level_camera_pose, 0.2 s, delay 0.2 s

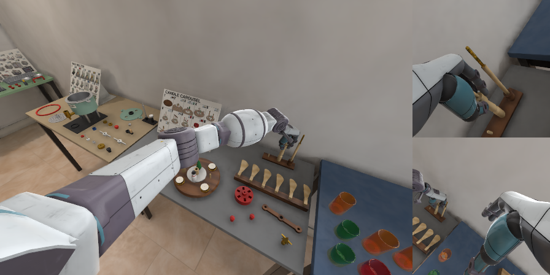R 554 224 296, 0 100 0, 31 0 95, 119, tips 21 -14 152, 30 130 154, 6 130 155. L 424 641 646, 7 99 9, -88 10 -46, 11, tips 22 -42 152, 34 -72 154, 9 -74 154. Base. Head 18 42. Camera 1555, 0 67 74, 100 0 0
R639556324500600500531500595119t500500500i500500500m500500500 L606660412507599509412510454011t500500500i500500500m500500500 B500500500 E500500

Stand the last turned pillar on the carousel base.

L606653412507599509412510454000t501481493i498508497m499510496
